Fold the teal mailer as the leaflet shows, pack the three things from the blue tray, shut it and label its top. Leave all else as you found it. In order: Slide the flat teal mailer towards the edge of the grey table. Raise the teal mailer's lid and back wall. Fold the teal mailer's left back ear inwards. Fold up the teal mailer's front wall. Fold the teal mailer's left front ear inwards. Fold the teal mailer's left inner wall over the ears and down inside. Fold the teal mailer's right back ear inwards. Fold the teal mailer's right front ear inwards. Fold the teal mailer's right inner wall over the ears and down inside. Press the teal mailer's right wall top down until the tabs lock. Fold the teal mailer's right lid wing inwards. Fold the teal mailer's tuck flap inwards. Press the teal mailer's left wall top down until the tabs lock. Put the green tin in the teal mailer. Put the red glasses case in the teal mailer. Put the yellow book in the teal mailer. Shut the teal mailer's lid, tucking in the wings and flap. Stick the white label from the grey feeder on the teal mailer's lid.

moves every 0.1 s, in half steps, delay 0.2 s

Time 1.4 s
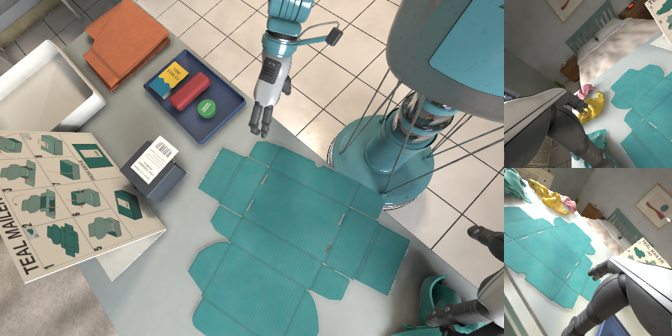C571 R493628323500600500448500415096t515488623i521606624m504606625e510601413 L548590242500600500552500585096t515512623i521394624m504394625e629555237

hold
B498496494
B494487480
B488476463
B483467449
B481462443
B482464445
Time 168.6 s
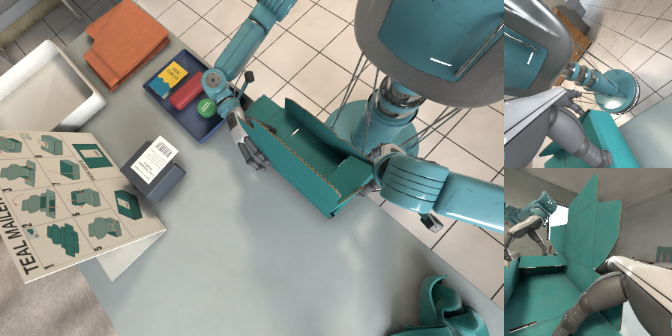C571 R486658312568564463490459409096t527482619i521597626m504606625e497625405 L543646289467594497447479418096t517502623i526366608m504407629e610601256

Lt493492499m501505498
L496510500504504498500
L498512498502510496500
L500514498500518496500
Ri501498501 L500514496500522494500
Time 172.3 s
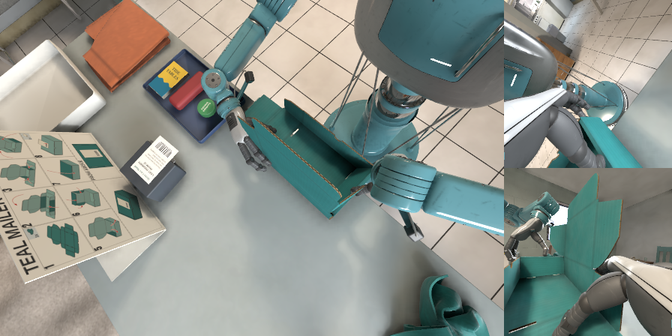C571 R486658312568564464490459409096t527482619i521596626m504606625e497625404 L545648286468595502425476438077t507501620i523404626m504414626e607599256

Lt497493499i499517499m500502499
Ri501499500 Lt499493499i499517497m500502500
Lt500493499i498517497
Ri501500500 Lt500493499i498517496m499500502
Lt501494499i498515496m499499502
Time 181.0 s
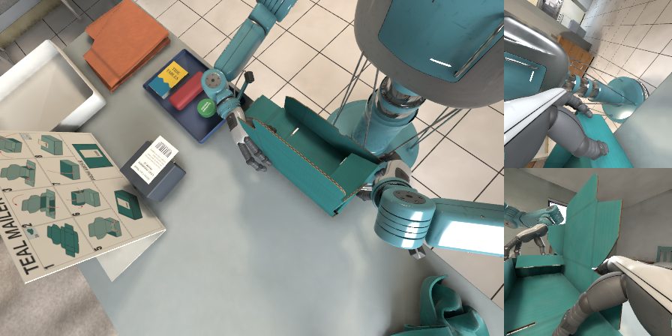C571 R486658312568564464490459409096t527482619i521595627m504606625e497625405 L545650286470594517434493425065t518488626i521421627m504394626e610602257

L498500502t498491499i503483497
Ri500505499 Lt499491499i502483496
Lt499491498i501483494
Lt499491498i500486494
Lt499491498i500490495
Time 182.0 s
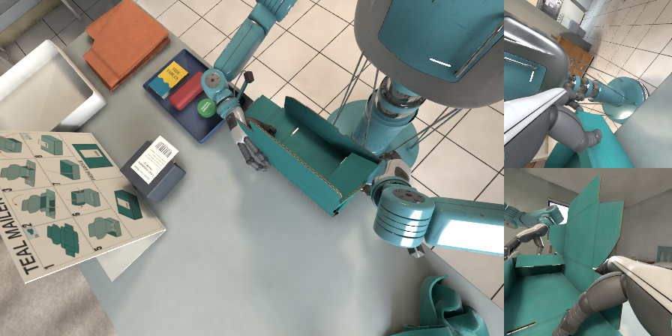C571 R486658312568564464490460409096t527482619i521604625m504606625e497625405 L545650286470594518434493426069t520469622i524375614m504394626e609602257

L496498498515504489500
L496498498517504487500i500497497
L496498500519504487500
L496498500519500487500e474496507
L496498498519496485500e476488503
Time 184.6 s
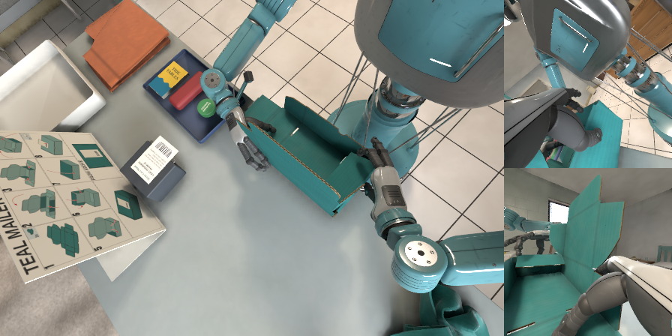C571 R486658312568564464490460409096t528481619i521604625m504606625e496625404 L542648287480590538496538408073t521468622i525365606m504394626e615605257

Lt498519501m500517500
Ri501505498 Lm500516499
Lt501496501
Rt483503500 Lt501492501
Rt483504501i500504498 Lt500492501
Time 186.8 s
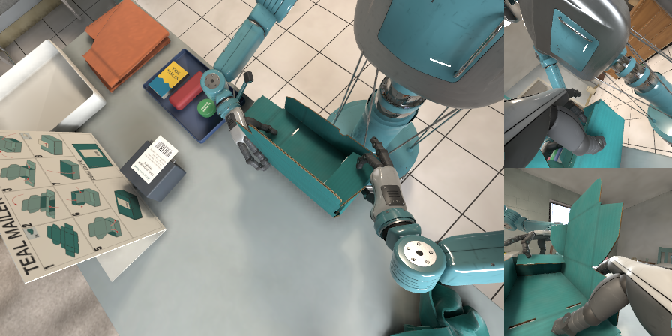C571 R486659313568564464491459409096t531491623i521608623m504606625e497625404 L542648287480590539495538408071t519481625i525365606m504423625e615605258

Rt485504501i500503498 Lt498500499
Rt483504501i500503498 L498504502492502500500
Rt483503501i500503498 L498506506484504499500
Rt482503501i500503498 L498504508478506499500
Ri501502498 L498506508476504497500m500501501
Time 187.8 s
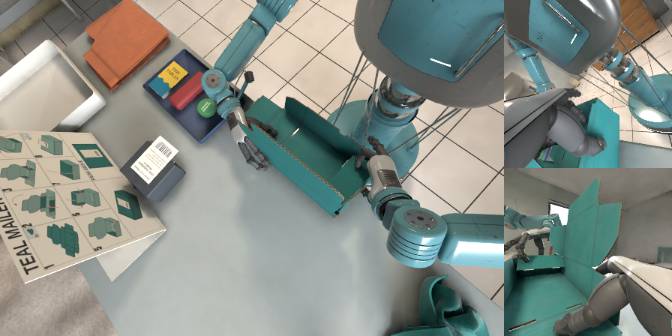C571 R486659313568563463490459410096t530491623i521607624m504606625e497625404 L541649289482597516493515401073t519483624i525365606m504423625e614602256

Rt474504500i501504498 L496514504476488499500
L494514502480478499500m500501500
Rt477504500 L490514500486470497500
Ri501504497 L488514495492464496500m501504499
Rt476504499i501505497 L488510495494464498500m501506499
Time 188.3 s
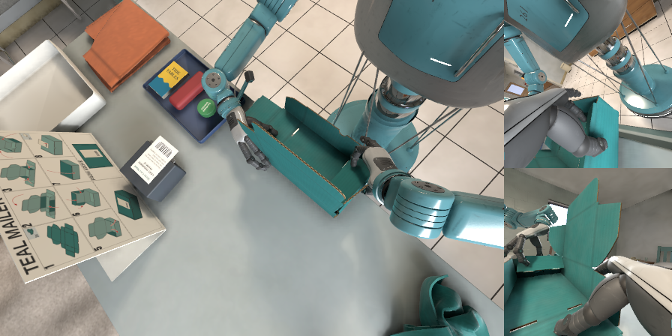C571 R486659313569563464490459409096t528491623i521607624m504606625e497625405 L540650289482598498505498400076t520484624i525365606m504421625e615600255

L490510494496476498500m501509499
Rt476503499 L494508496i493504503m501509499
hold
L494508494
Rt476503499
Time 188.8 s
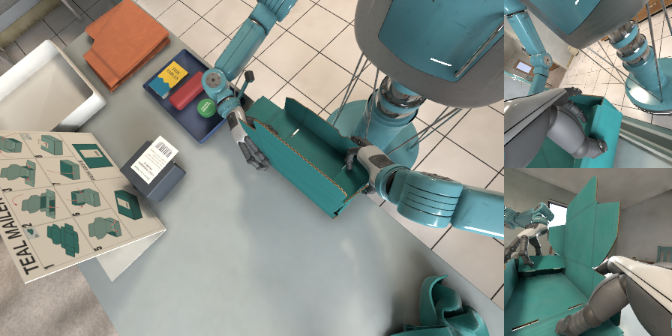C571 R486659313568563464490459409096t527492623i521608623m504606625e497625405 L539650289484598492523496403078t518487625i530363604m504425625e618601255

Rt475503499
hold
hold
Rt475503499i500504498
Rt474503499
hold
hold
Rt473503499i501504498
Rt473503498
Rt471504498
Rt470504497
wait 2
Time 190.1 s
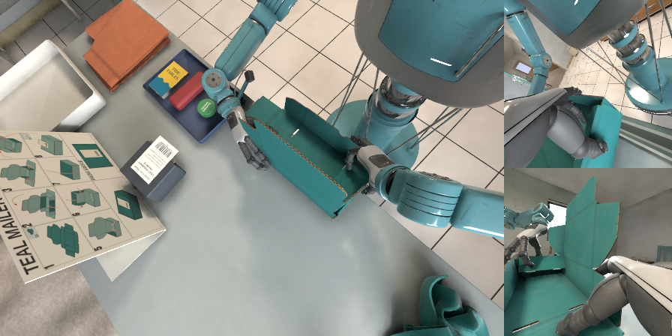C571 R487658313569563464489459409096t526493624i521608623m504606625e497625405 L539651290484598492522496403078t518487625i529364604m504425625e618601255

Rt472503497i502504498
Rt474502497 L494508494498494500500
Rt475502497 L496508494498494510500
Rt476501497 L498508494495494518500
Rt476500497 L498508494495492524500
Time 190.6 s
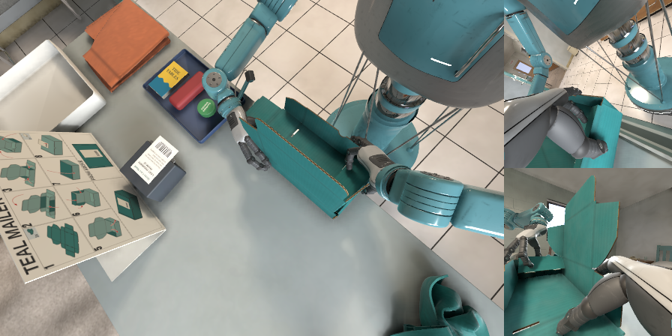C571 R487658312569563464489460409096t525493624i522608623m504606625e497625405 L539651290482598492523496403078t518488625i529364604m505425625e618601255

Rt477499497 L498506494495492524500
Rt478499497i500504498 L498506494495494526500
Rt479498497 L498506496495494526500i496503504m499494501
Rt480497497 L498506496495494526500i494505505m498489501
Rt481496497 L498504496495494526500i493505505m497487501
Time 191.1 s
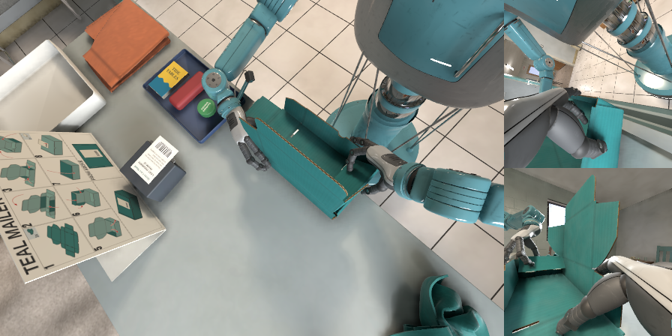C571 R486658312568563463489459409096t526493624i522608623m504606625e497625405 L539651289461591488526498403076t517487624i527363604m505428624e628602255

Rt482496497 L500504498495494528500i496506505m499498500
Rt483495496 L500504500497496530500i500504503m501504500
Rt484494496 L498504500497498520500i504501501m502506500
Rt485494496i500504497 L496502498500498506500
L494502498503500488500i503496497
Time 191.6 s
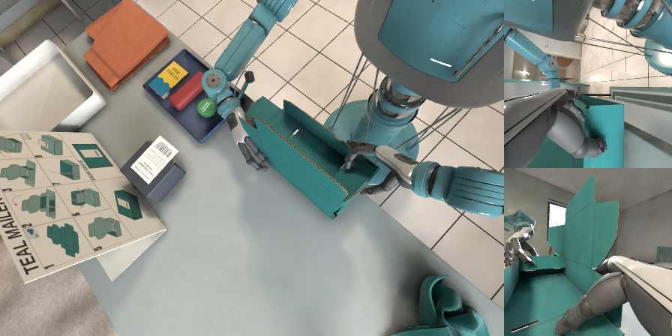C571 R486658312568563463490459410096t527492623i522608623m504606625e497625405 L539651289441579483530501404075t518485624i522369609m503421626e640604257

Rt484495498i500503498 L492502498505502474500i502495495
Rt484497499i499500500 L492500500505504470500i501495495
Rt484498499i500499500 L494500500505504470500i499494494
Ri500499500 L494502500505502472500i498494494
Rt484498498 L492502500505502472500i497495494
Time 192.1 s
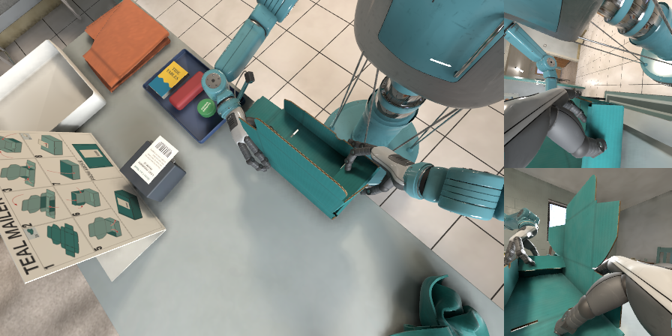C571 R486659312568563463490458410096t528492623i521606624m504606625e497625404 L539651289453587485528499404076t518485624i527364606m504423626e635603256

L492502500505502468500i498499498
Ri501503499 L492502500505502466500i499500500
Ri501504499 L494502498503502476500i500499499
Rt484499499 Li500498498
Rt484500500i500503499 Li500499499
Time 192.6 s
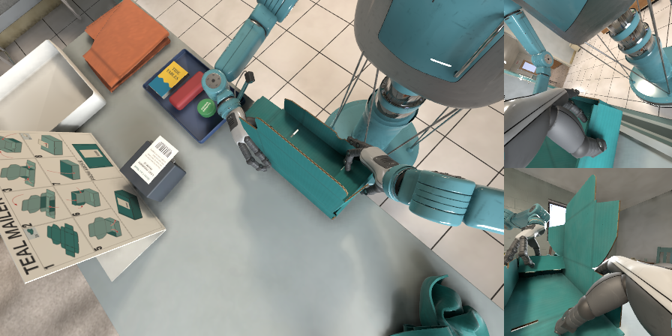C571 R486659312568563463490458410096t528492623i521604625m504606625e497625404 L539651289477597490526496403078t518485624i525360602m504423626e623602255

Ri500502499 Lm499501500
Rt484500499 Lm499502499
hold
Ri500501500 L498506500508500498500m500500499
Rt484500499 L498514496520500499500
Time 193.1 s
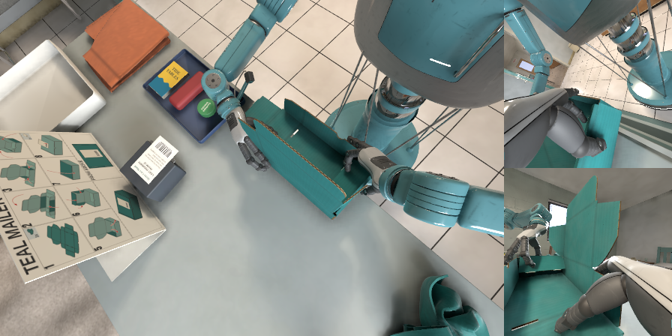C571 R486659312568563463490458410096t529493623i521606624m504606625e497625404 L539651288479597490525495403077t518484624i525359600m504424625e621602255

L498520494530500499500m501499501
L498520492536498500500m501498502
L496514494530492499500m502499502
Ri501500500 L494508494518486501500
L494504496508480500500m500501500
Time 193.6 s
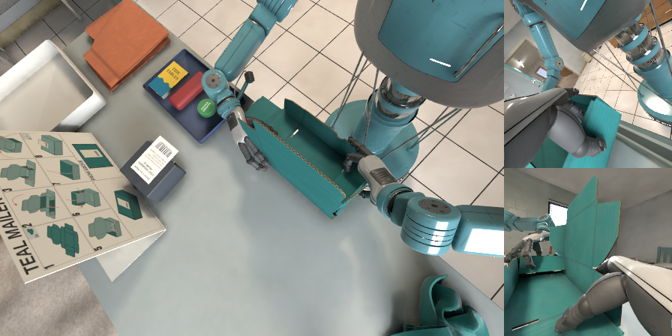C571 R486659312568563463490459410096t529493623i521607624m504606625e497625405 L539654288480597511527516405078t518484624i525359600m504422626e621605257

L494504496506478498500i500500499m499501499
L492504498502478498500e516496499
L490502498498476500500m499501499
Ri500499500 L490502496496474500500m499501499
L490502498496474500500
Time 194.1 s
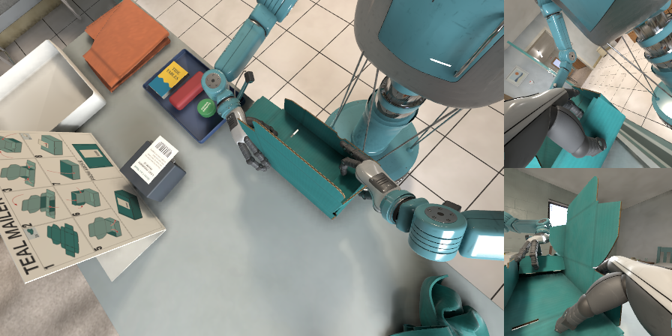C571 R486659312568563463490459410096t529493623i521607624m504606625e497625404 L537655287478597513543521412077t519484624i525361602m505423626e625606258

L490504496494474498500
L492504496490476498500
L492504498488478495500m501500501
L492504498488480495500
L492502498490486498500
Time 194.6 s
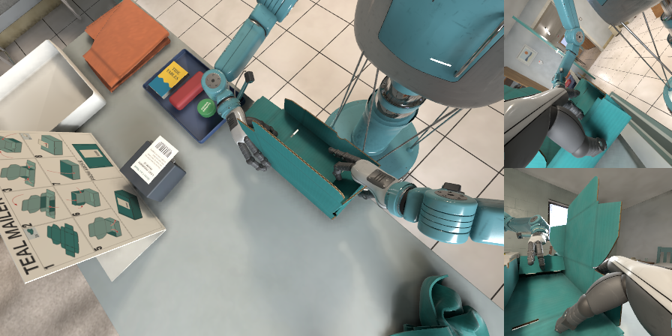C571 R486659312568563463490459410096t529494623i521605624m504606625e497625404 L536656286478598501563515424076t519484624i525361603m504424625e629605257

hold
L496502498500498500500
Ri500499500 Lm500501499
Ri500497501 Lm499502499
Ri500496501 Lm499502498
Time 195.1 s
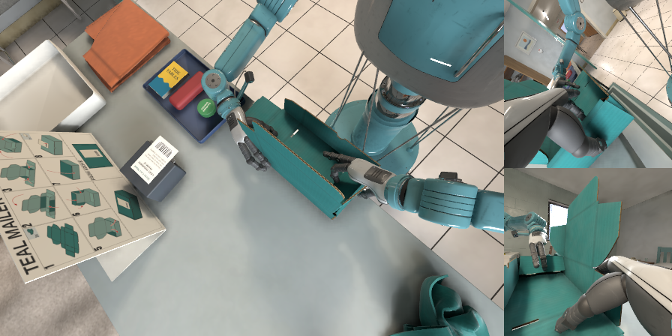C571 R486659312568563463490459410096t529494623i521605624m504606625e497625404 L535656285480598495570510429077t519484624i525361603m505423626e629605257

Ri500495501
Ri500495501 Lm499501499
Ri500496501 Lm499500501
Ri500496501 Lm500498502
Ri500495501
Ri500494501 Lm501499501
Ri500494502 Lm501500500
Ri500493502
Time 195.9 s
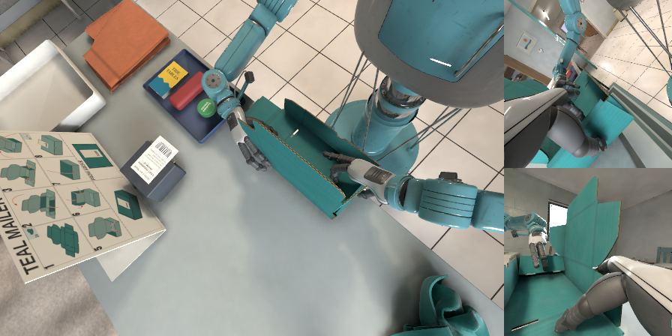C571 R486659312568563463490458410095t529493623i521599625m504606625e497625404 L535656285480598495570510429077t519484624i525361603m503423626e629605257

hold
Ri500493501
Ri500495501
Ri500495501
hold
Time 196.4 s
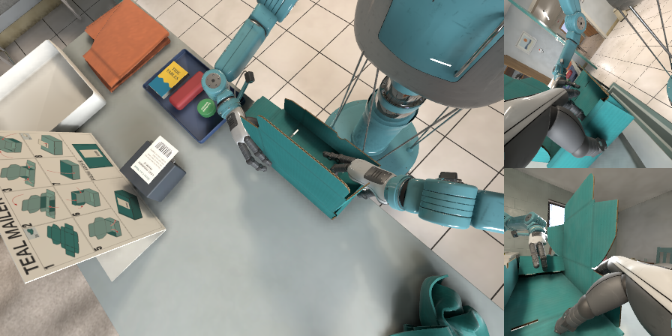C571 R486659312568563463490458410094t529492623i521596627m504606625e497625404 L535656285480598495570510429077t518484624i525361603m504423626e629605257

Ri501496501
Ri501497500
hold
Rt484501500i500498500
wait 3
Rt485501500
Ri501497501
hold
hold
Rt483501500
Rt485501500
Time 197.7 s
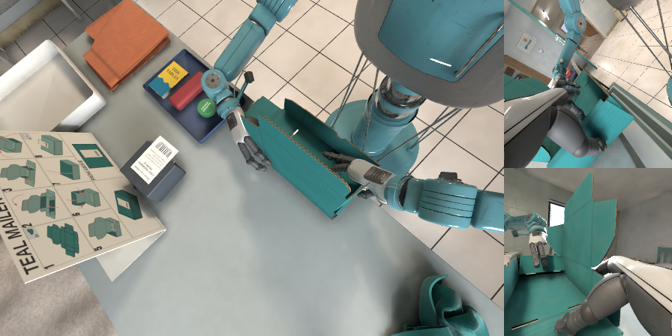C571 R486659312568564463490458410094t529492623i521596627m504606625e497625404 L535656285480598495570510429077t518484624i525361603m504423626e629605257

Rt488501500
Rt486501500i500498500
hold
Rt487501501
Rt486501501
hold
Rt484502501
hold
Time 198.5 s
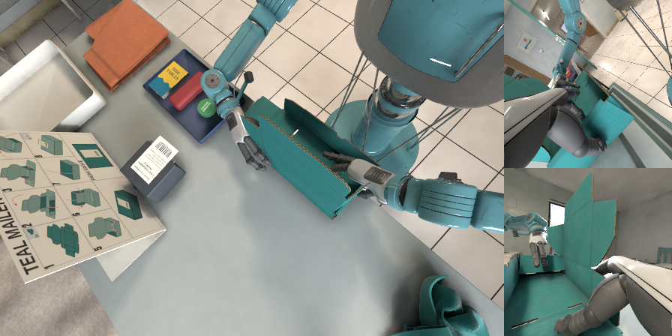C571 R486659312568564464490458410094t529493623i521596626m504606625e497625404 L535656285480598495570510429077t518484624i525361602m504423626e629605257

Rt482502500
hold
Rt483501500
Rt482502501i500497501
hold
Rt481502500
Rt482501499
Rt481501499
Rt480502500i501498500
Rt478503500
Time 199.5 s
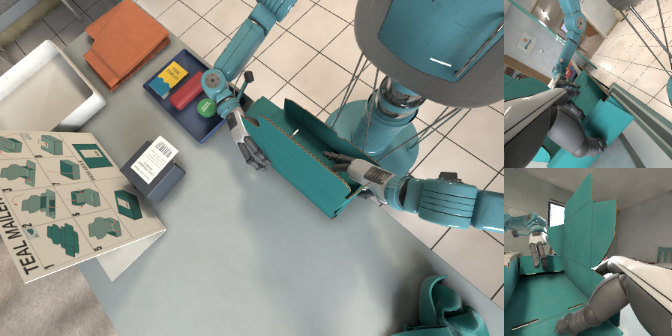C571 R486659312568563464490459409093t528493623i520596627m504606625e497625404 L535656285480598495570510429077t518484624i525361602m504423626e629605257

Rt479502500i501499500
Rt478503499
Rt476503499
Rt475503499
Rt476503499 Li501497496
Li498513512
Rt475503499 Li498511510
Li498514511
Ri501498501 Li500515509
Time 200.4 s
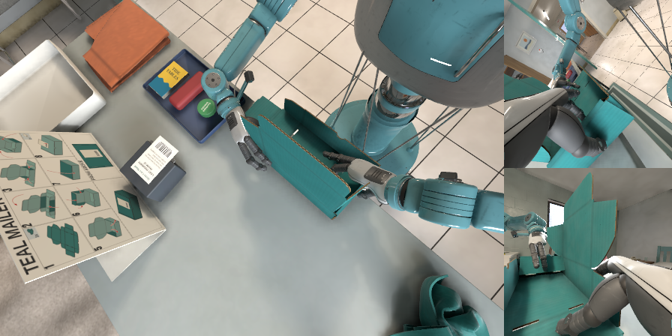C571 R486658312568563464490459409094t527493623i520596626m504606625e497625405 L535656285480598495570510429076t518484624i525364605m504423626e629605257

Rt475502498 Li500516509
Ri502497500 Li500516508
Rt474502498i502498500 Li499517506
Rt475503498i502499500 Li499517505
Li499514503m500501499
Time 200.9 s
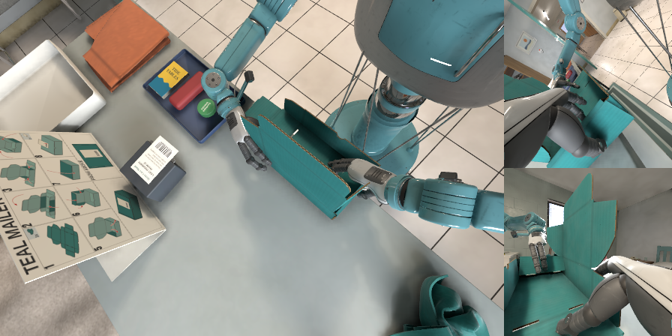C571 R486658312568563464489459409094t526493623i520596627m504606625e497625405 L535656285480598495569510429064t518485624i523389622m504423626e629605257

Li499512502m500502499
Li499510501
Rt477502498 Li500508500m500501500
Rt476502498
Rt479501499i501498501 Li500505499
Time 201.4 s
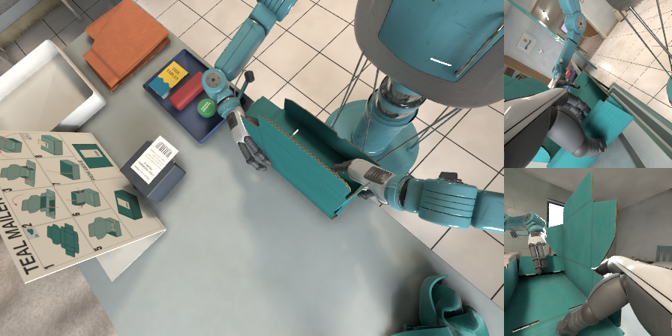C571 R486658312568563464489460409094t526493623i521597626m504606625e497625405 L535656285480598495569510429052t518485624i521412628m504424625e629605257

Rt480501499i501497501 Li500505499m499500500
Rt481501499 Li500505499
Rt482501498i500498500 Li500504499
Rt483501499 Li500504499
Rt484500499i500499500 Li499505498m501500500
Rt485501500i500498501 Li499505498
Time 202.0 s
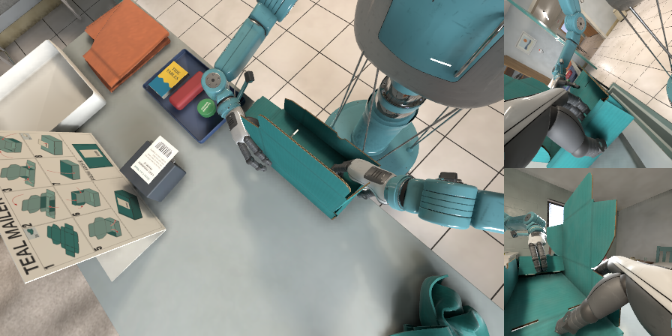C571 R486659312568563463489459409094t528493623i521596627m504606625e497625405 L535656285480598495569510429047t518485624i521421626m503424625e629605257

Rt486501499i500499500 Li499504498
Li500502500
Rt485500500 L498500500i501499502
Rt485500500i500498501
Ri500498500 Li502497502
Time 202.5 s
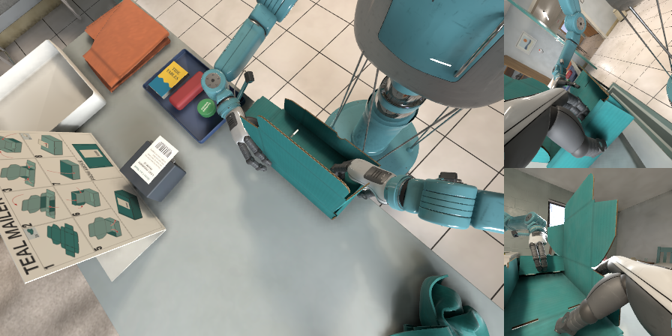C571 R486659312568563463490459410094t529493623i521597626m504606625e497625404 L535656285480598495569510429044t518485624i520427624m504424625e629605257

Ri500497501 Li501497500
Ri501498500 Li500499500
Rt485501500i501497501 Li499500499
Rt488500500i501498500
hold
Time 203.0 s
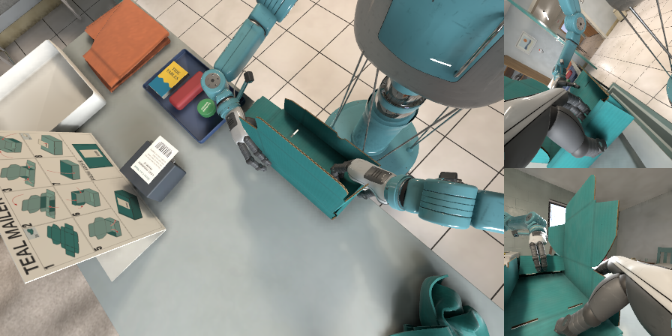C571 R486659312568564463490458410095t529492622i521598626m504606625e497625404 L535656285480598495569510429046t518485624i522423626m504424625e629605257

hold
Rt487501501
Rt486501501i500497501
Ri500496501
Rt485501500
Rt484501500i500495501
Rt482501501i500496501
Rt483501501i500496501
Rt482502500i500495501
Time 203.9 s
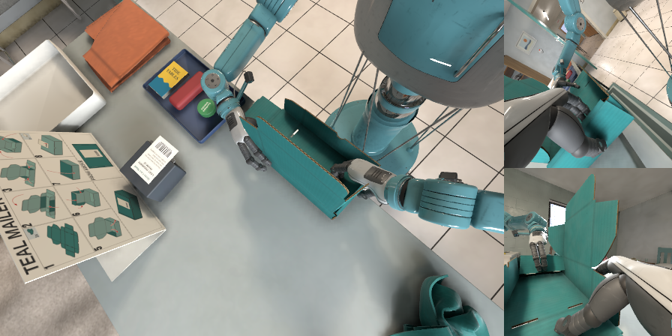C571 R486659312568564463490458410094t529492622i521597626m504606625e497625404 L535656285480598495569510429046t518485624i521423625m504424625e629605257

Rt480502500i500496501
Rt481502500
Rt481502500i500497500
Rt480502500i500498500
hold
Rt479502500i500497501
hold
Rt478502500i501497501
Rt478502499i501498500
Rt477502499i501499500
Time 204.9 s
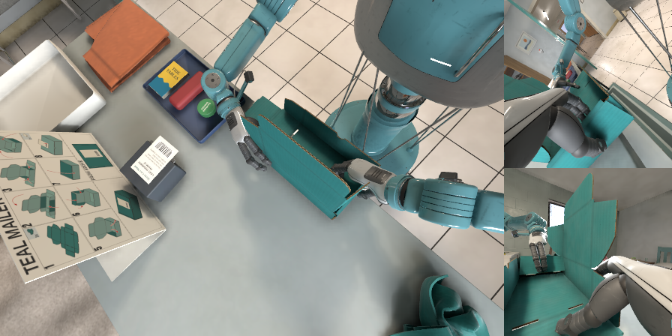C571 R486658312568563463490459409094t527493623i520596627m504606625e497625404 L535656286480598495569510429046t518485624i521423625m504424625e629605257

hold
Rt477502499
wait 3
Rt476502498i501499500
hold
Rt476502499
Rt476503499i501497501
hold
Rt477502498
Ri502499500
Rt478502499
hold
Ri501498501
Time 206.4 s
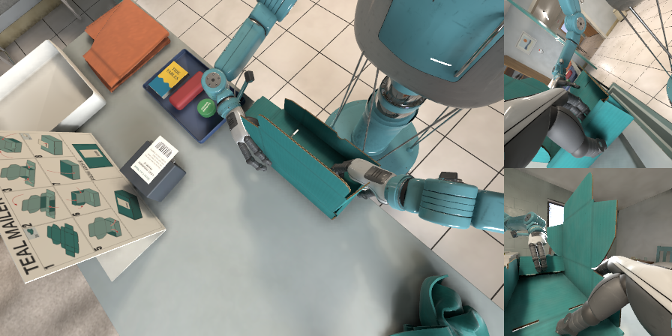C571 R486658312568563463489459409094t527493623i521597626m504606625e497625405 L535656286480598495569510429046t518485624i521423625m504424625e629605257

Rt479501499i501497501
Rt480501499i500498501
Ri500499500
Rt480501499
Ri500500499
R502518502494504504500i501501499
R502518502494506504500i501500500
R502518502494506506500t480502500
R502518502494506506500t479502500i500498501
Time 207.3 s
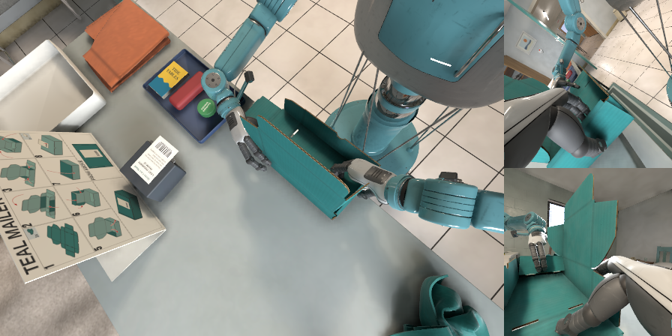C571 R486659312568563463489459410095t527493623i521598626m504606625e497625405 L535656286480598495569510429046t518485624i521423625m504424625e629605257

R502518502494504504500i500497501
Rt477503499i499496501
Rt476502498i500497500
hold
Ri500497501
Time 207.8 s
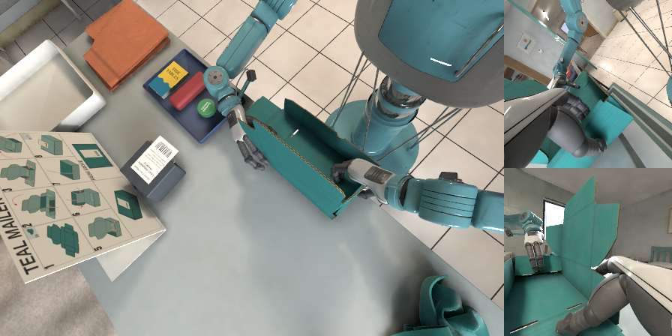C571 R485658313566564460486459410094t527493624i521598626m504606625e498626407 L535656286480598495569510429046t518485624i521423625m504424625e629605257

Rt477503499i500498500
Ri500497500
Ri500496501
Rt478502499i500497501
Rt479502498
Rt479501499
Rt480502499
Rt479503499
Rt480502499
Rt481502499
